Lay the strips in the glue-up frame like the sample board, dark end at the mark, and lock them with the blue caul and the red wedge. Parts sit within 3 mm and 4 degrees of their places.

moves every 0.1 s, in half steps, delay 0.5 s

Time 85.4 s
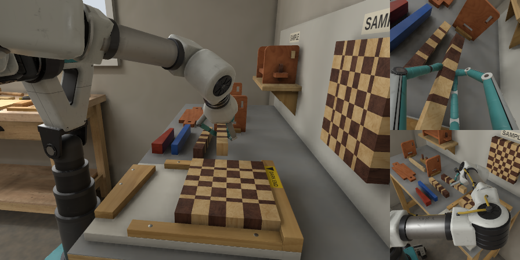C519 R524558421522566571597488481016t500463698i503501699m496501699e434488319

R436496400496502502500e401520467
R436496400496502502500e404520470
R436498400496502502500e405520476
R436502403496502502500
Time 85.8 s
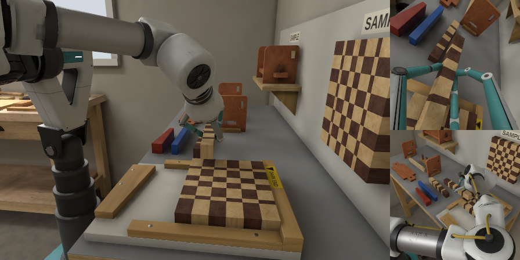C519 R513555403523568570597488480016t500463698i503501699m496501699e417488310

R441508409496500502500
R446514419496500502500
R460514439
R473510461
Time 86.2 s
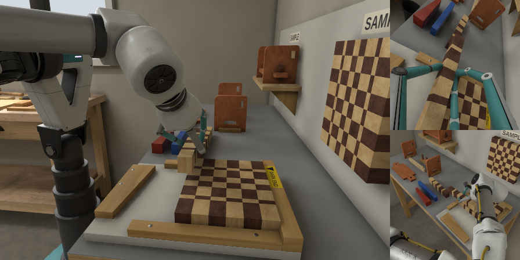C519 R502555384524569568597488478016t500463698i503501699m496501699e398491305

R486504483
hold
hold
hold
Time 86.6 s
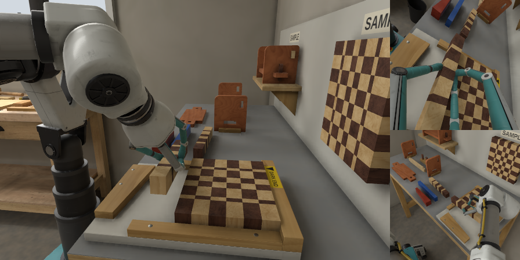C519 R492558368524571567597487478016t500463698i503501699m496501699e385496303

hold
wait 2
R500498503
hold
hold
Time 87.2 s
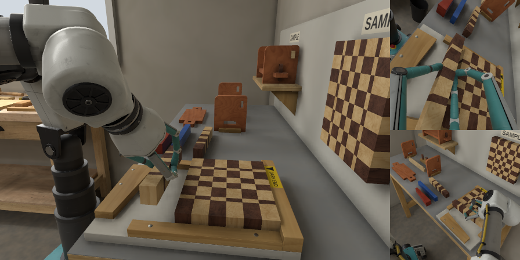C519 R490558366524571566597488478016t500463698i503501699m496501699e383497303

hold
R497510503497500500500
R496522505
R496530505
R499528504
R498522509
R500516513
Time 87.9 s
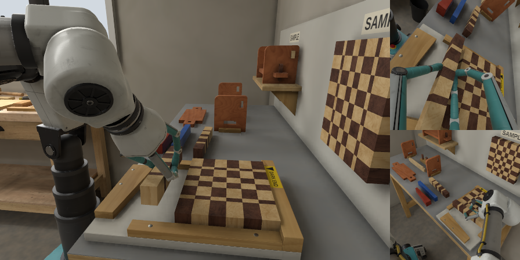C519 R491559366524571566597488478016t500463698i503501699m496501699e383497303

R498514511504500498500
R499518504510500498500
R497520497513500498500
R498518496511500499500
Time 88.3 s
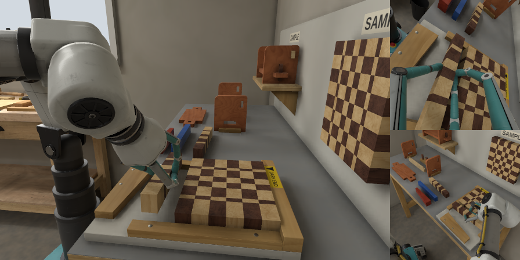C519 R490564366524572566597488478016t500463698i503501699m496501699e384498302

R498510499508502499500
hold
hold
hold
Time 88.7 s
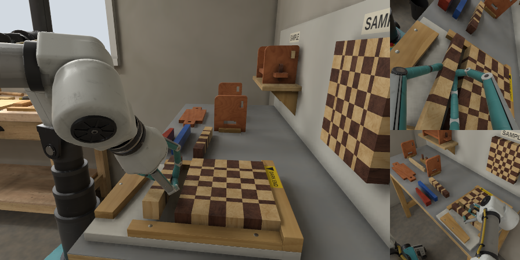C519 R490568367524569568597488478016t500464698i503501699m496501699e384499302

Rt500485500i506505500m494505500
Rt500483501
Rt500481501
Rt500494500i503502501m497502501
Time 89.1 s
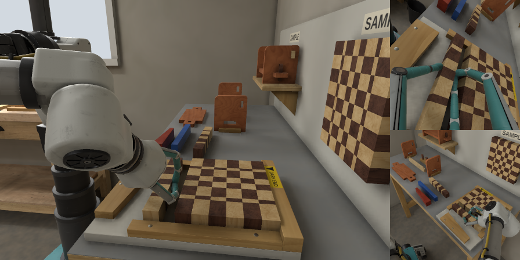C519 R490569367525565571597488477016t500464698i503501699m496501699e384500302

Rt500503501
Rt500506500
Rt500504500
Rt500502500
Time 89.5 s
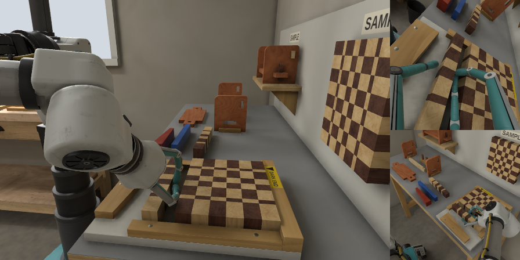C519 R490570367525566571597488477036t500446699i508505699m491505699e384500302

hold
hold
R499484507494482482500e503492500
R501470511488466465500
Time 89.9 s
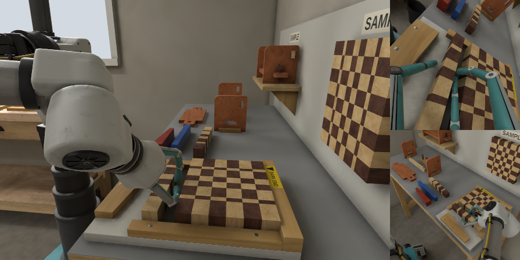C519 R490570367525566571597488477034t500451699i509505699m490505699e384500302

R501464517484454452500
R504468520484456452500m501503500
R518480513488468465500m500506501
R532490506m500502500
R538496501m499499500
R538496499
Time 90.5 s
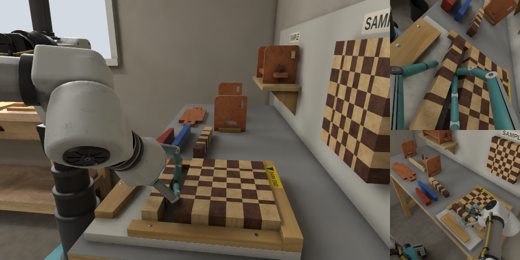C519 R490567368524566572596475490034t500451699i509505699m490503699e384499302

R527496499
R516496500t500501501
R507498501
Rt500502501
